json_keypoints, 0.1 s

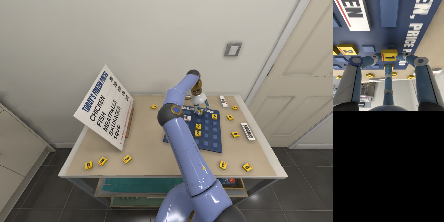R 634 -64 61, -7 -33 -94, 75 -64 17, 28, tips 0 -25 147, 23 15 147, -11 6 142. Base. Camera 21 152 682, 70 1 -71, 1 -100 0
{"arm": {"points": [642.6, -24.2, 174.2, 616.2, -48.7, 57.3, 652.0, -79.4, 65.4], "thumb": [0.0, -25.0, 146.9], "index": [23.2, 15.4, 146.5], "middle": [-11.3, 6.4, 142.1]}, "base": [0.0, 0.0, 0.000]}

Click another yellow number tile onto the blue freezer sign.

{"arm": {"points": [642.5, -24.2, 172.1, 621.5, -53.4, 56.4, 646.0, -74.5, 62.0], "thumb": [0.0, -15.7, 143.7], "index": [14.7, 2.2, 141.4], "middle": [-11.1, 5.9, 142.0]}, "base": [0.0, -0.2, 0.000]}
